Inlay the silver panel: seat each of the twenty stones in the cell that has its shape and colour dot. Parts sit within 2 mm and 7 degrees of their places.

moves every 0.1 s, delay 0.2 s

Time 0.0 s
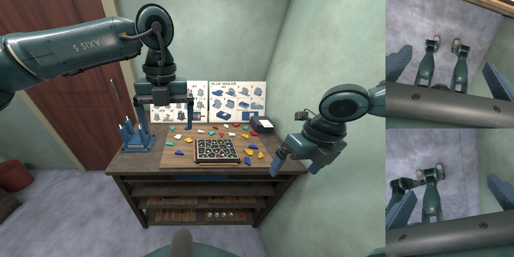C535 R571580307500600499600500506110e619500255 L481552324500600500600500506110e414513297 E496535

hold
B504500505
B513499517
B526499533
B539500549
B549500561
B555500569
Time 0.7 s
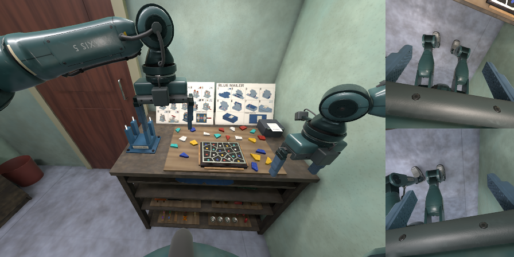C535 R571580307500600500600500506110e618500255 L481551324500600500600500506110e413513298 E496535

B558501572
B557501571
B552501565
B543500555
B532500542
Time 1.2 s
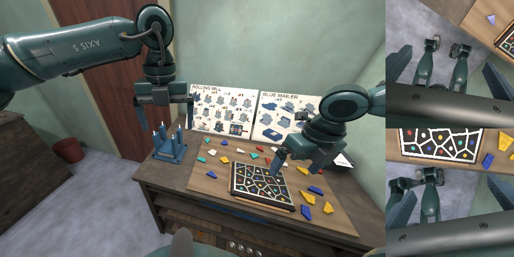C535 R571580307500600499600500506110e619500249 L481552324500600500600500506110e415513296 E496535

B520499526
hold
hold
hold
hold
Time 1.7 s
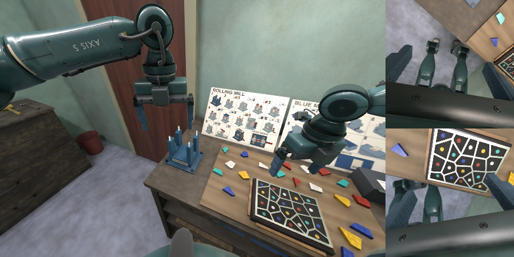C535 R571580307500600499600500506110e618500255 L481552324500600500600500506110e413513298 E496535

hold
hold
hold
hold
E488500
E461500
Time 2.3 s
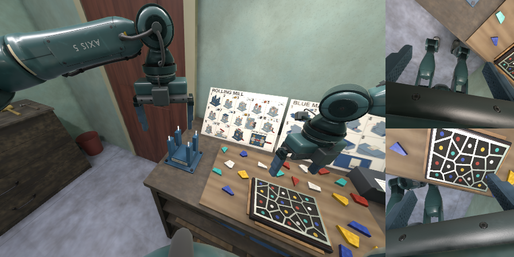C535 R571580307500600500600500506110e618500255 L481552324500600500600500506110e414513297 E496535

E427499
E398499
E385499
E391499
E417499
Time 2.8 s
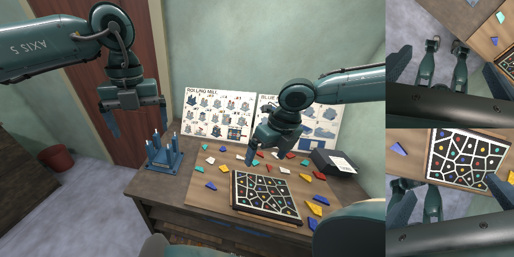C535 R545580325500600500594500535110e606500289 L454552315500600500594500535110e397513269 E479535

hold
hold
hold
hold
hold
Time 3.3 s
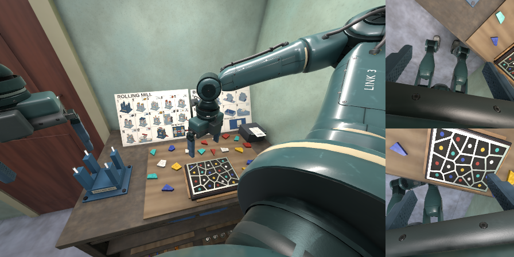C535 R509581335500600500576500565110e578500322 L427552295500600500576500565110e389513232 E459535

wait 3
R502499501500499500500
R506498504501497500500
R510497507502495499500e508500494
R514497509502493499500e510499491
R518496510502491499500e513501489
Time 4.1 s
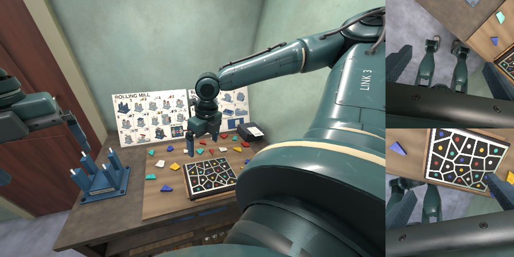C535 R510580336500600501574499568110e580501321 L427552294500600500576500565110e389513232 E459535

R521496511502488499500e517504488
R524496511502486498500e519506487
R525496510502485498500e520508486
R526497509501484499500e521510485
R526499508500482499500e520512486
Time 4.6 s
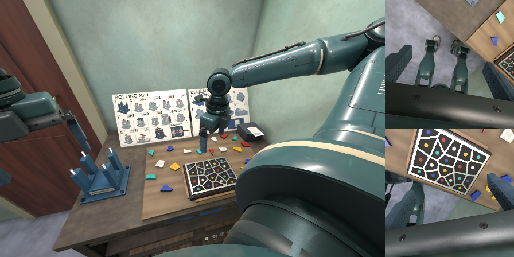C535 R521578342502600504558496581110e589504314 L427552294500600500576500565110e389513232 E459535

R525501506500480498500e519515488
R523503504500480498500e518517489
R520505502499480499500e516518490
R518506501498479500500e514519492
R515506500498480500500e512519494
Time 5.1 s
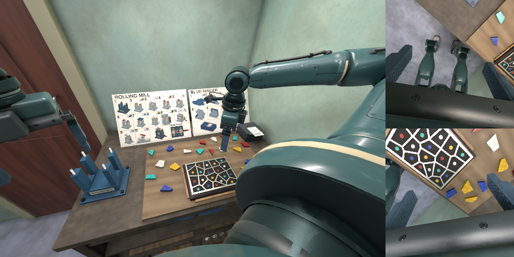C535 R533578345502600505528495596110e599512308 L427552294500600500576500565110e389513232 E459535

R511506499498481500500e510518496
R509507499498482500500e506516498
R507506499498484500500e505515499
R505505499499488500500e504512499
R503503499500491500500e502509500
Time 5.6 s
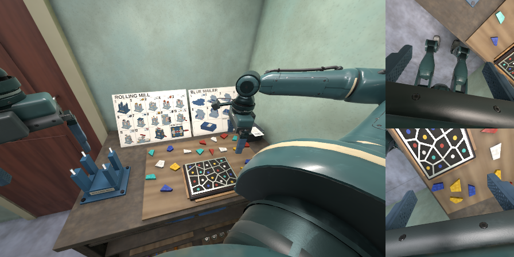C535 R540582344500600501491499600110e604521305 L427552294500600500576500565110e389513232 E459535

R501502499500494500500
R500501500500497500500
hold
R500500500
hold
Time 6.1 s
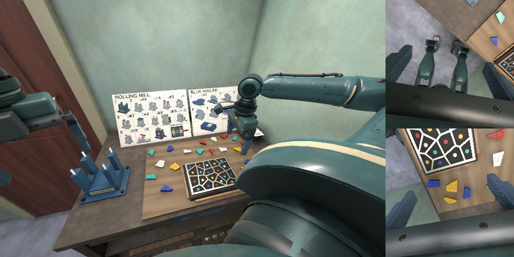C535 R541583344500600500481500598110e605523305 L427552294500600500576500565110e389513232 E459535

hold
R501505499500502500460
R501511498500506500460
R502519497499517500460
R502525497499529500460
R502529497500539500468
R501531497500544500500
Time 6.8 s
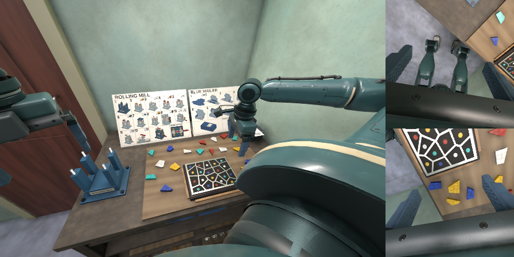C535 R541589343500600500498500600086e605522305 L427552294500600500576500565110e389513232 E459535

R501532497500547500500
R501531498500546501500
R501527498500541501500e498507506
R501522499499533500500
R500515500500521500500
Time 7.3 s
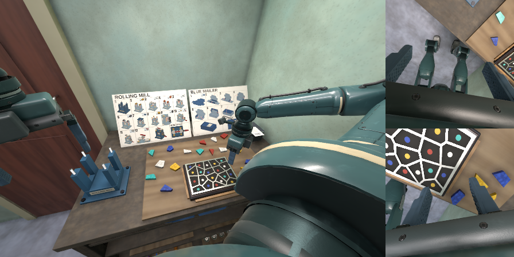C535 R542605342500600500569500572058e603523308 L427552294500600500576500565110e389513232 E459535

R500509500500511500500
hold
hold
R500500500
hold
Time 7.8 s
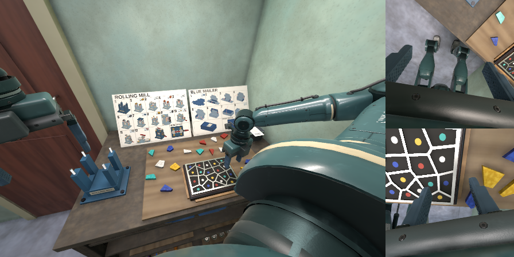C535 R542610342500600500586501551058e603525310 L427552294500600500576500565110e389513232 E459535

R502500500
R509496502
R519495504
R533506507
R544520509
R543529509500499500500
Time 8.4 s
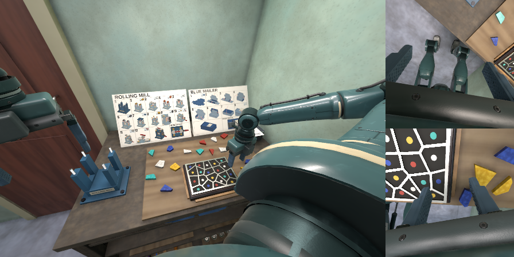C535 R550610343499600500586501551058e604520305 L427552294500600500576500565110e389513232 E459535

R534530507
R521525504
R510517502500500499500
R503508500
hold
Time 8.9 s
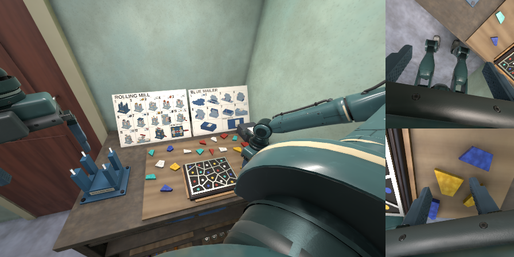C535 R565624346499600499586501552058e604519305 L427552294500600500576500565110e389513232 E459535

hold
R500500500
hold
R500502500
R499506500
R500508500
R500507500
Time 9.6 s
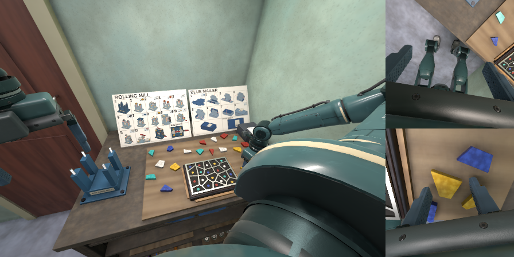C535 R565625346500600499586500551058e604520306 L427552294500600500576500565110e389513232 E459535

R500504500
hold
hold
hold
R500500500500500500460
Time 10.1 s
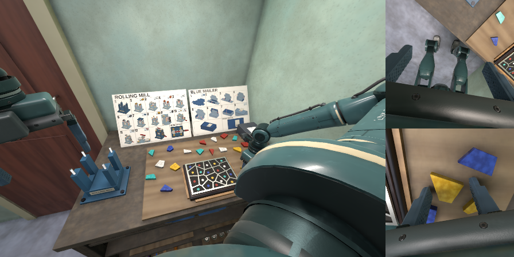C535 R565627346500600499586500551058e604521307 L427552294500600500576500565110e389513232 E459535

R500500500500500500460
R500500500500500500460
R500500500500500500460
R500500500500500500490
R500500500500500500490
R500500500500500500490
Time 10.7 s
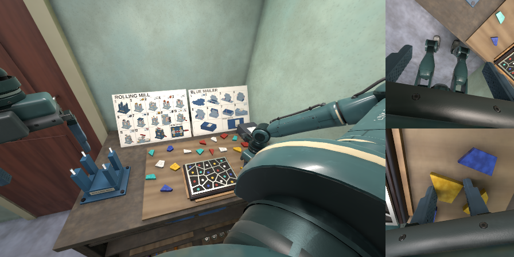C535 R565627346500600499586500551041e604521307 L427552294500600500576500565110e389513232 E459535

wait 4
R496490499501502500500
R488480498501505500500
R473474497500515500500
R457474496499525501500
R445478494499533500500
R438482493500538500500
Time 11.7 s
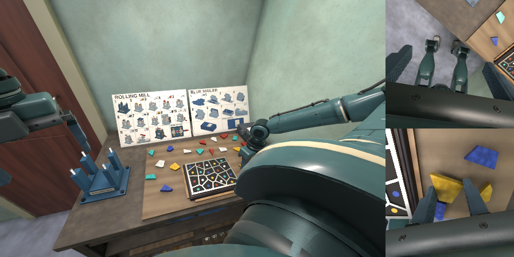C535 R557619345500600500592500538041e603521307 L427552294500600500576500565110e389513232 E459535

R434487492500541500500
R433491492500542501500
R433496492500542501500
R435500493500541500500e455559539
R444506494500535500500
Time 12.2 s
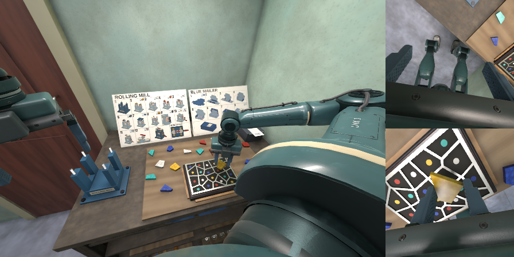C535 R524611342500600500596500470041e593544325 L427552294500600500576500565110e389513232 E459535

R455511495501528500500
R473513496500518500500
R487512498500510501500
hold
R500503499
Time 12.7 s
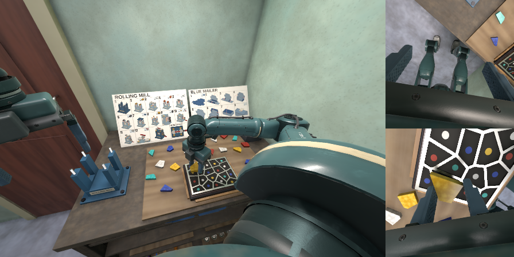C535 R501615339501600500570500428041e576562335 L427552294500600500576500565110e389513232 E459535

hold
hold
R500505500
R500510500
R500514500
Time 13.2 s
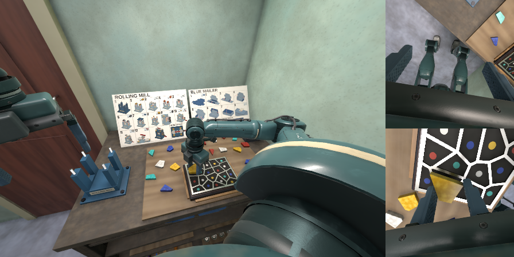C535 R501618339500600500568500427041e576562335 L427552294500600500576500565110e389513232 E459535

R500514500
R500506500
R500501500
hold
R500500500
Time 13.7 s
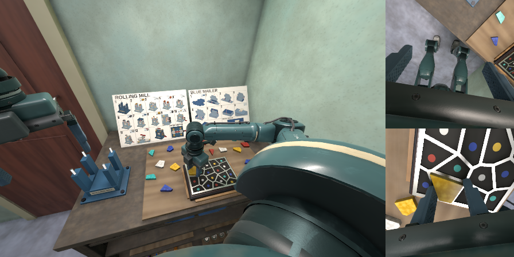C535 R501621339500600501569501427041e576563334 L427552294500600500576500565110e389513232 E459535

hold
hold
R500500500500500499510
R500500500500500499508
hold
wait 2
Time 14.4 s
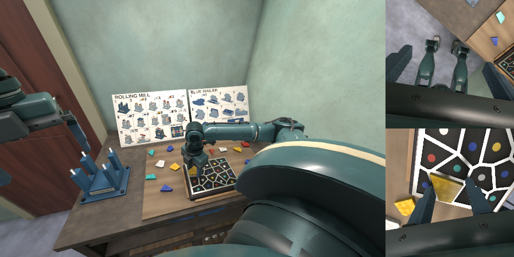C535 R501621339501600501569500427049e576563334 L427552294500600500576500565110e389513232 E459535

hold
R501490501500498500500
R502477503500496500500
R507464510500488500500
R513458519499479500500
R522463534499472500500
R530476546500468500500
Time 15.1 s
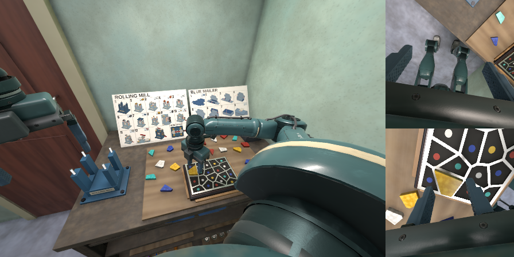C535 R504608343501600500580500440049e578558335 L427552294500600500576500565110e389513232 E459535

R535494552500466500500
R535510552500465500500
R532527548500465500500
R529539542501466500500
R521543530501470499500
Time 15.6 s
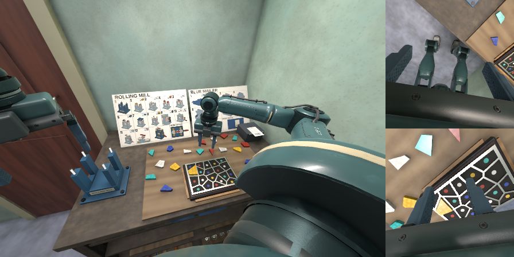C535 R519605366500600499599500489049e585551331 L427552294500600500576500565110e389513232 E459535

R513541518501475499500
R505531508501484500500
R502519502501492500500
R500509500
hold
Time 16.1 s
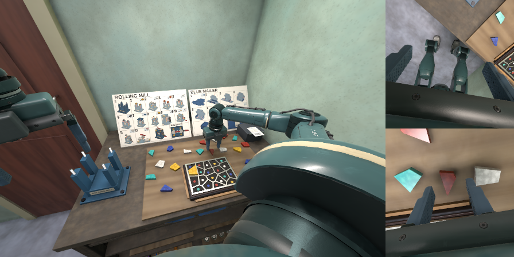C535 R527623377500600500595500531049e584555331 L427552294500600500576500565110e389513232 E459535

hold
hold
R499505500
R499509500
R500508500499500500500
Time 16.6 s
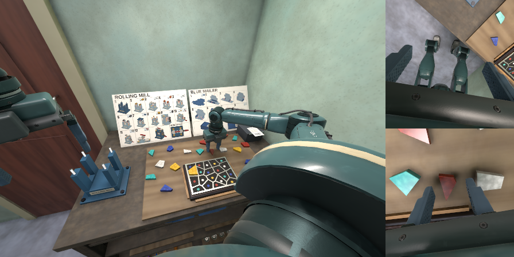C535 R526626377500600500595500532049e584556331 L427552294500600500576500565110e389513232 E459535

hold
hold
hold
R500500500500500500460
R500500500500500500460
R500500500500500500460
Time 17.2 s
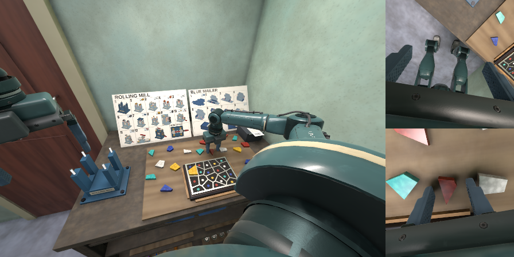C535 R527627377500600500595500532048e584557331 L427552294500600500576500565110e389513232 E459535

R500500500500500500461
hold
hold
hold
hold
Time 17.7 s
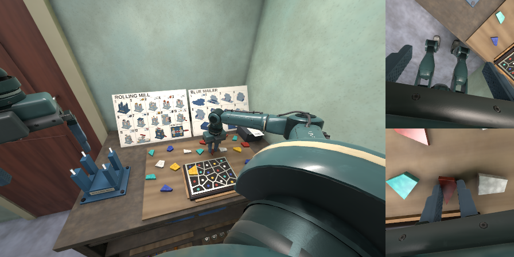C535 R527627377500600500595500532023e584557331 L427552294500600500576500565110e389513232 E459535

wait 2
R499491498500498500500
R499481494500494500500
R499472482500484500500
R499469469500473500500
R498472457500463500500
R498479449500458500500
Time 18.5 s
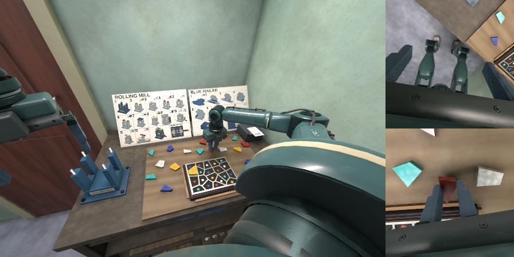C535 R526619372500600500589500547023e588551329 L427552294500600500576500565110e389513232 E459535

R498487443499456500500
R498493441499455500500
R498500441499455500500
R498506443499457500500
R498512452499462500500
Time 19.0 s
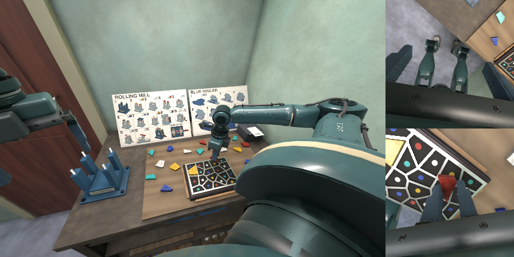C535 R525610345500600500531500595023e596540322 L427552294500600500576500565110e389513232 E459535

R498515463500469500500
R499515478500480500500
R500512490500490500500
R500507497
hold
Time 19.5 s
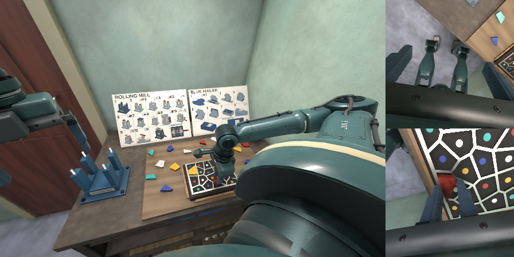C535 R524617325500600500477500597023e596540322 L427552294500600500576500565110e389513232 E459535

hold
hold
R501501501500501500500
R502503501
R501504501
R500505500
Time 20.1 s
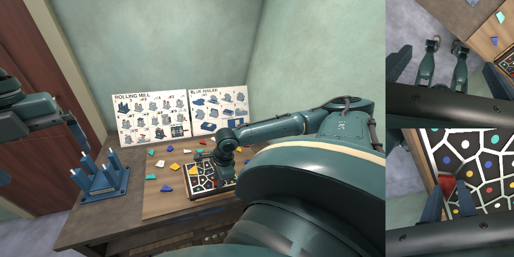C535 R525618325500600500477500597023e596540322 L427552294500600500576500565110e389513232 E459535

R500509500
R501512500
R499507500
R500503500
R500502500
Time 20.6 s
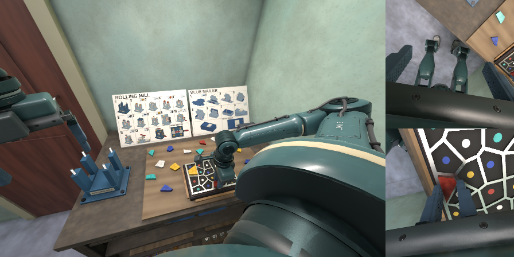C535 R525620325500600500477500597023e596541322 L427552294500600500576500565110e389513232 E459535

hold
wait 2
R499507500
R500511500
R500514500
hold
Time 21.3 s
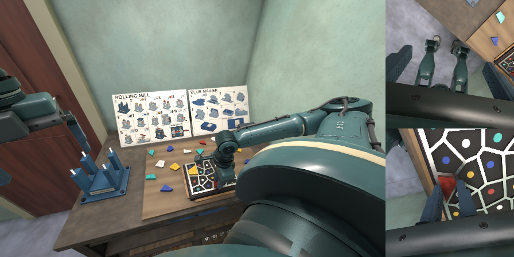C535 R525620326500600501477499597023e596541323 L427552294500600500576500565110e389513232 E459535

R500508500
R500501500
R500499500
hold
hold
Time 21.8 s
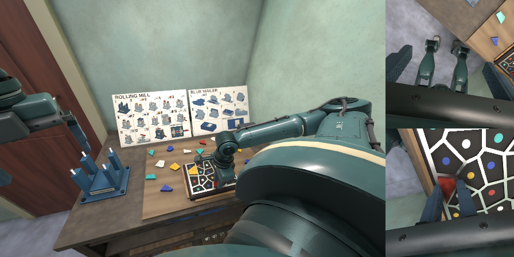C535 R525621325500600500477500597023e596541322 L427552294500600500576500565110e389513232 E459535

hold
R500499500500500500510
R500499500500500500508
hold
hold
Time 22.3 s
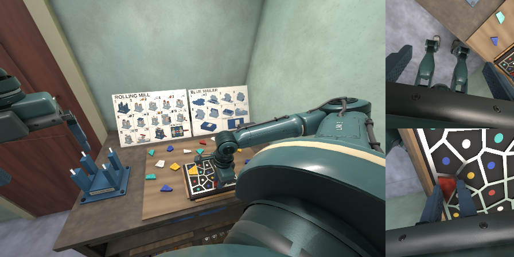C535 R525621325500600500477500597031e596541322 L427552294500600500576500565110e389513232 E459535

hold
hold
R500491502500500500510
R502480505500499500500
R507469514500495500500e508484489
R513465525500491500500e512481484
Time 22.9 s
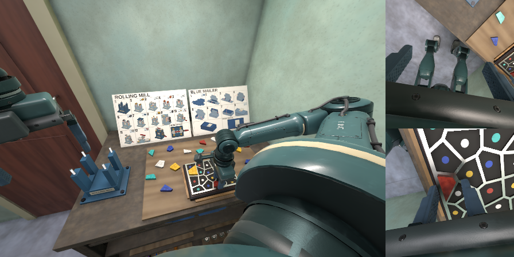C535 R525615327500600500475500597041e597539321 L427552294500600500576500565110e389513232 E459535

R519469538500488500500
R524477547500486500500
R527486552500485500500
R527493554500485500500
R528499555500485500500
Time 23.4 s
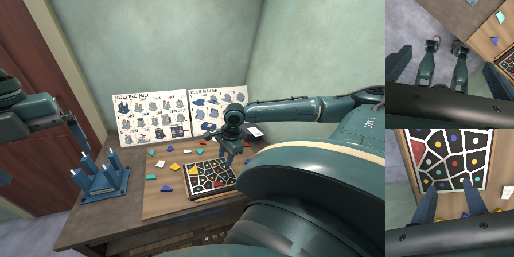C535 R537603349500600500454500589041e601531314 L427552294500600500576500565110e389513232 E459535

R528504554500485500500
R528508554501484500500
R527511554501484499500
R527515554501485499500
R526519553501485499500
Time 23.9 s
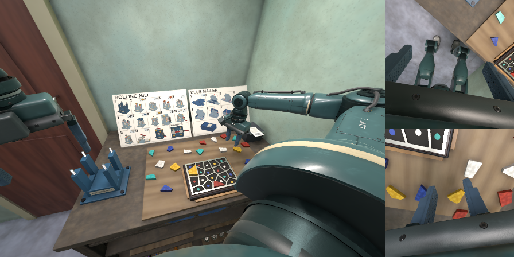C535 R551606377500600499432501573041e598536319 L427552294500600500576500565110e389513232 E459535

R525524551501485500500
R524528547501485500500
R519531538501487499500
R513531527501489499500
R506525515501493499500
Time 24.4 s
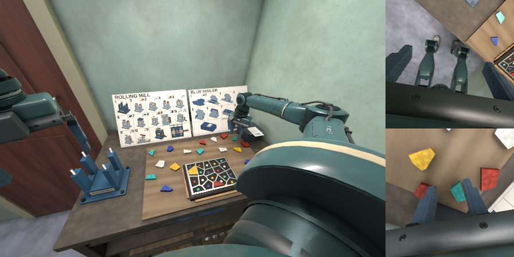C535 R563619400499600499416500554041e588550329 L427552294500600500576500565110e389513232 E459535

R503516506
R501508501501499499500
R500503501
hold
hold
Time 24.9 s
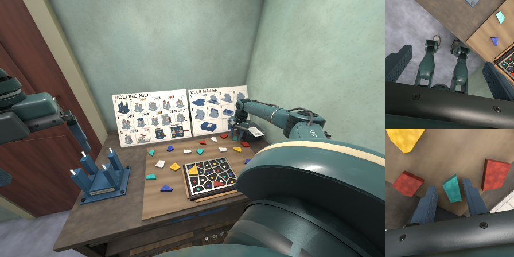C535 R564625403500600499414500550041e583555332 L427552294500600500576500565110e389513232 E459535

R500505500
R500509500
R500508500
hold
hold
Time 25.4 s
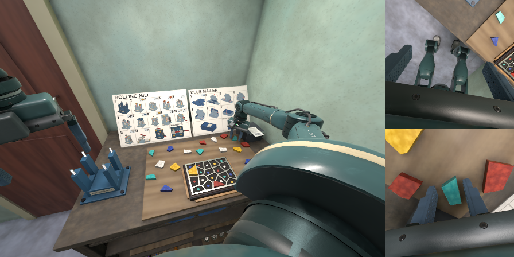C535 R564627403500600500414500550041e583556332 L427552294500600500576500565110e389513232 E459535

hold
R500500500500500500460
hold
hold
hold
hold
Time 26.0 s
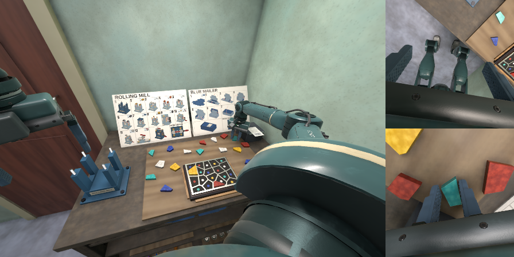C535 R564627403500600500414500550024e583556332 L427552294500600500576500565110e389513232 E459535

hold
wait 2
R496494495
R491487488500503500500
R484483477500509500500
R478483467499515500500
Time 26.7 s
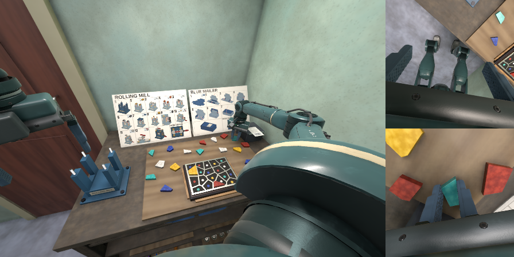C535 R562624399501600500415500553023e585554330 L427552294500600500576500565110e389513232 E459535

R472484459499520501500
R469486455499523501500
R468489453499524500500
R468491453499524500500
R467494453500524500500
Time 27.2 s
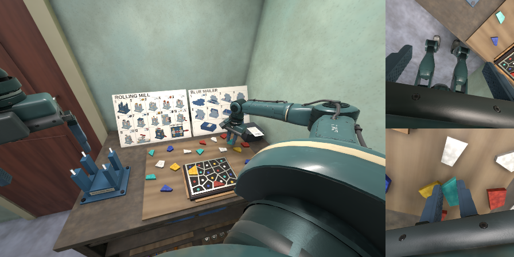C535 R547617378501600500441501580023e594543324 L427552294500600500576500565110e389513232 E459535

R468496454500524500500
R472500459499521501500
R477503467499517501500
R485507479499511500500
R492508489500506500500
